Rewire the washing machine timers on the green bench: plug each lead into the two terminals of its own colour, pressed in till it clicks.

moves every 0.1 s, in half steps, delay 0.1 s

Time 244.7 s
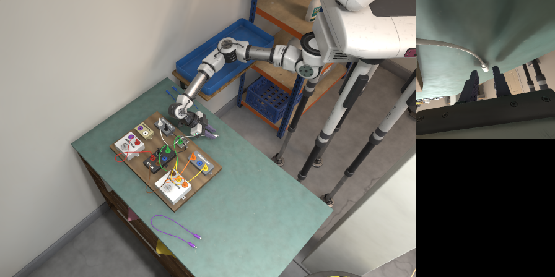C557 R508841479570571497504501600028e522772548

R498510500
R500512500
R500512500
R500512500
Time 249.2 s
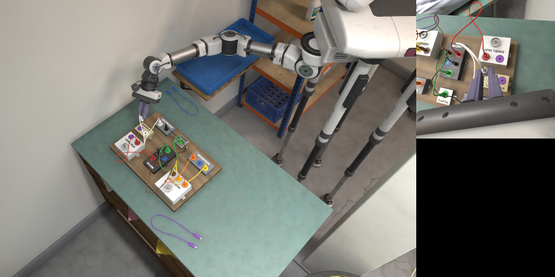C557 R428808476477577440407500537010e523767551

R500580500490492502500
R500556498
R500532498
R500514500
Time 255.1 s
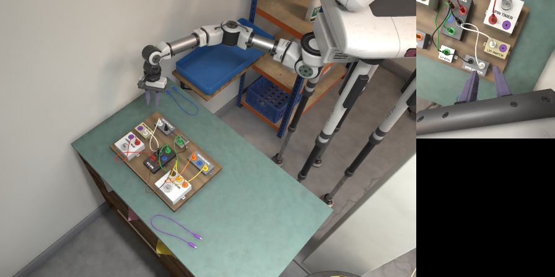C557 R439800491493595471402499520028e523749552

R574508605532458499500
R561514612532456501500
R537526613532456503500
R513540614532456505500
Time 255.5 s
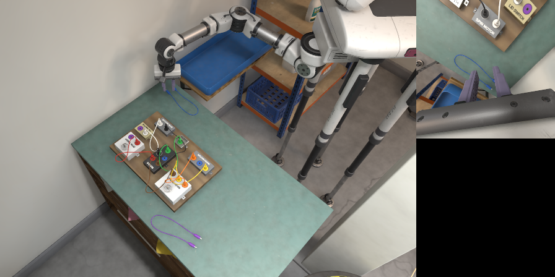C557 R457799514499600498401499486028e532743567

R484554605530458509500
R466568593529460513500
R459584574527464513500
R460594556523468513500
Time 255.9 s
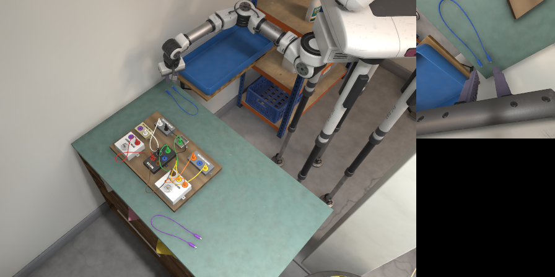C557 R455810537490598519410499456028e537744574

R469596533516476511500
R483592517510482508500
R492574502506488506500
R498550498504492504500
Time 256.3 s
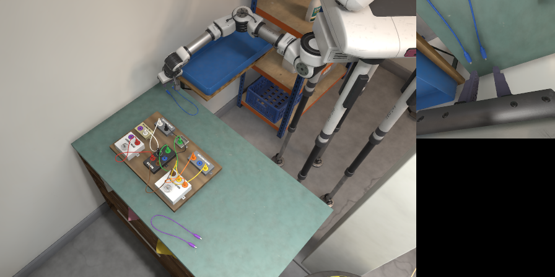C557 R449830546478593529420500439028e537752574

R500526498
R500510498
R498502498500500502500
hold
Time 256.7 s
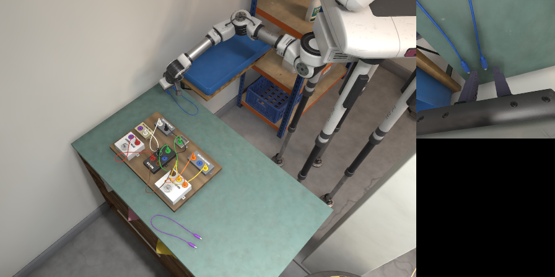C557 R449837546476592530423500437028e536755574

hold
hold
R502502502504500504500
R502504502512500509500
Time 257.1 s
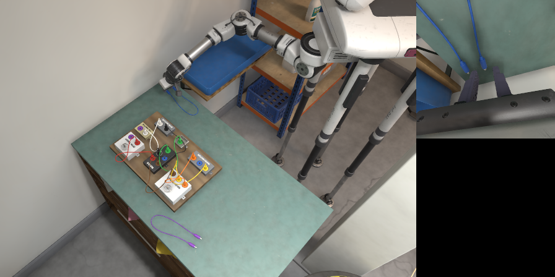C557 R449837546475592530423500436028e536755574

R502506500517500513500
R500508498517500513500
R500508500517500513500
R500508502517500513500
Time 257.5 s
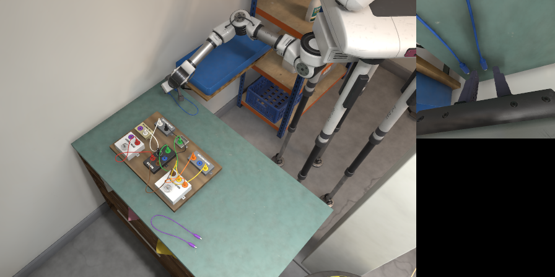C557 R449839546466585541423500436028e535754573

R500508500517500513500
R500508500517500513500
R502506500515500513500
R502506500512500511500
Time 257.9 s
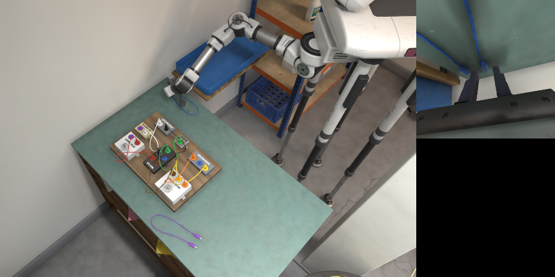C557 R449841546458575551423500436028e533755571

R500510500508500508500
R500512498
R500512500
R500512500
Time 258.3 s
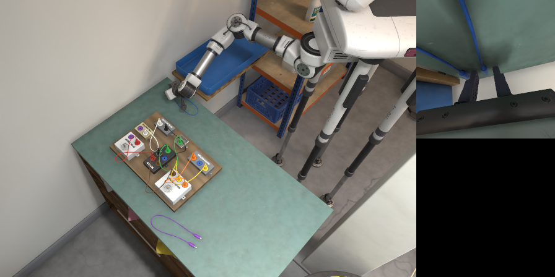C557 R449843546455571554423499436028e532756569

R500512500
R500500500
R500498500
hold
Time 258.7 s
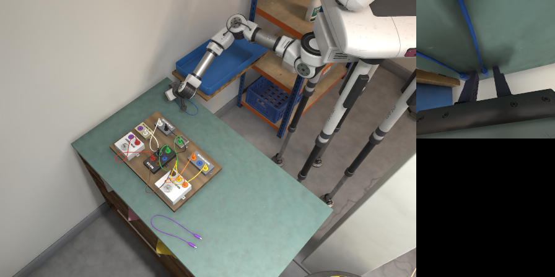C557 R449843546455571554423500436028e532757569

hold
hold
hold
R500498500
R500500502
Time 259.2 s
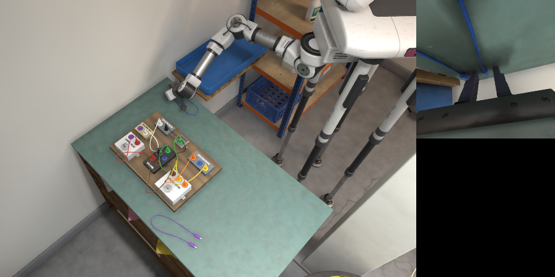C557 R449843546455571554423499436028e532757569

R500502502500500500472
hold
hold
hold
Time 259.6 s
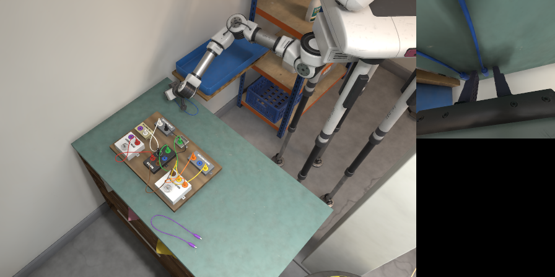C557 R449843546455571554423499436028e532757569

hold
hold
R500498500
R500488500
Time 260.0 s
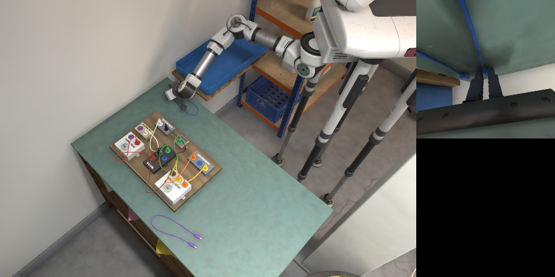C557 R449843546455571554423499436011e532757569

R500472500500502498500
R502446502496504496500
R504422506494508494500
R506398508490516492500
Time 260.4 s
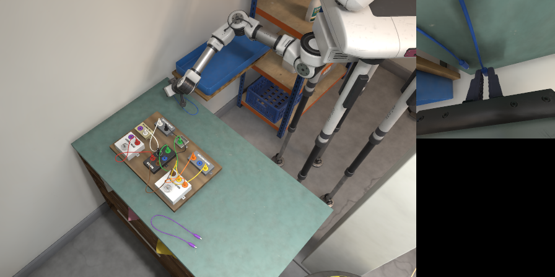C557 R449835547457573554422499438011e533753570

R508384510486522489500
R510376512481524487500e520444511
R510374512480526489500e520452509
R511374514480526489500
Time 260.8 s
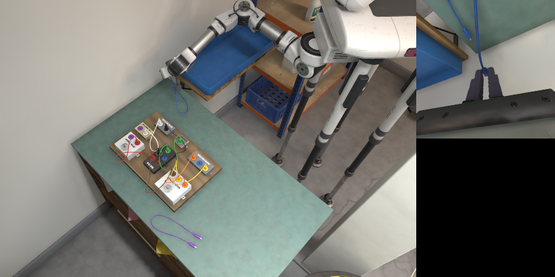C557 R451809549471582550413499451011e537740572

R511374514480526489500
R513374513480526491500
R512376511480526493500
R510376512478526493500
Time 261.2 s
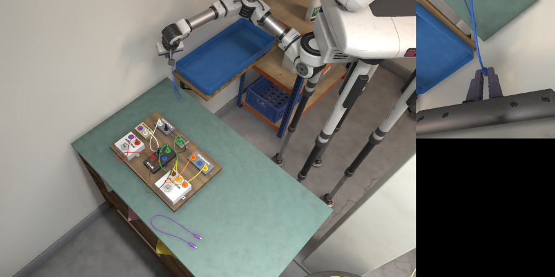C557 R454782551487591540405499470011e540729572

R510378512478526493500
R510390510480524495500
R508406508484520497500
R504432506488514499500
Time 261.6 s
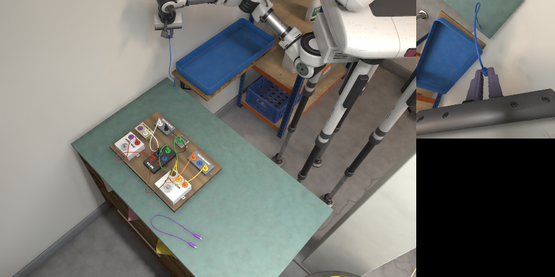C557 R456756553497596526401500488011e541720568

R504458504492510500500
R502482504
R500494502
hold
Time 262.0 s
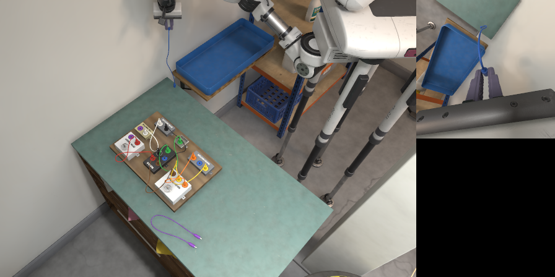C557 R457748554498598522400499494011e541717565

hold
hold
hold
R506502494500502498500
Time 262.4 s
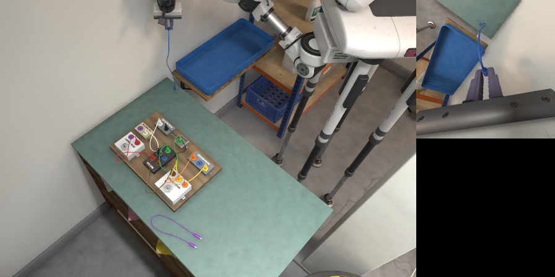C557 R457748554498598522400499494011e541717565

R511502484498504498500
R521502471496506500500
R530500461496508500500
R540500452494510500500
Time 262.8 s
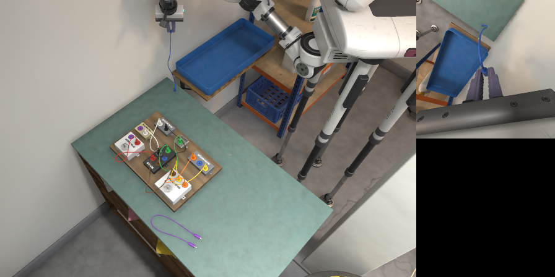C557 R460749550499598520400500497011e542716566

R546502442492512498500
R551502434492514498500
R559502423492514500500
R568502411492514500500
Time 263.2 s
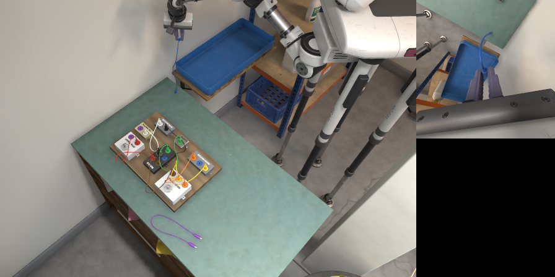C557 R471749536501599515400500507011e546715569

R578500401492514500500
R584500390492514500500
R589502384490514500500e500492494
R591502382490514500500e482510491
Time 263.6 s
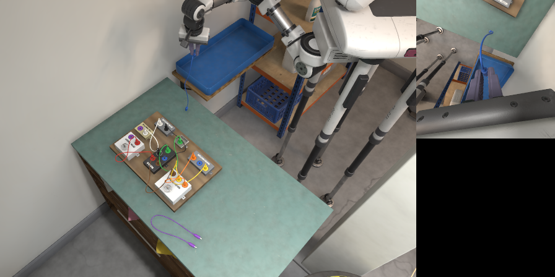C557 R487749514501599510401499517011e549712570

R591502382492514500500e477506481
R591502380492512500500e467510469
R591500380490512500500e464504459
R589502380490514500500e456510450
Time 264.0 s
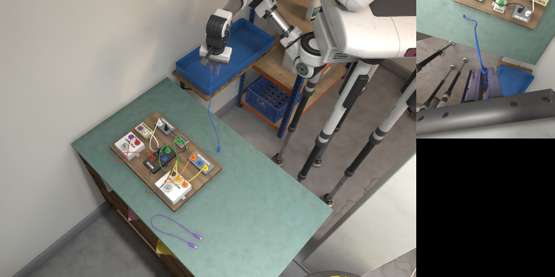C557 R507749488501600504404500527011e545713566

R591502380492514502500e451506436
R591502380492514502500e449508422
R591500380492514502500e450508410
R589500380490512502500e454508398
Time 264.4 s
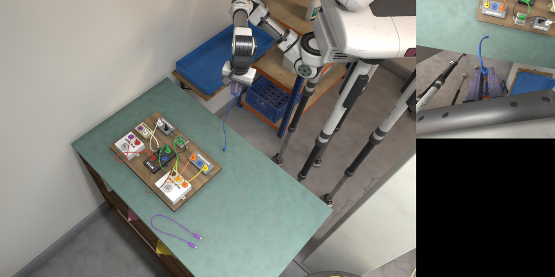C557 R527750462499600499407500537011e535714553

R587500382490512502500e459508388
R583500388492514502500e463514381
R578502399492514502500e479504389
R566502411492514502500e490502402
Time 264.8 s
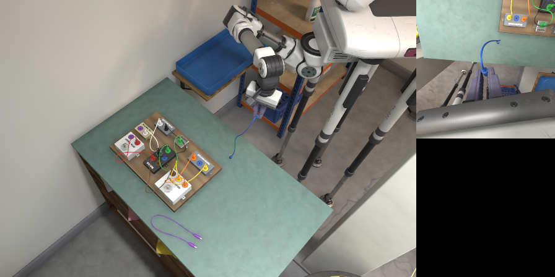C557 R544750440497600494411500545011e526716528

R557500424492514502500e496504412
R549502434492514504500e505496428
R544508440490512504500e505502436
R538526450488512506500e498520444
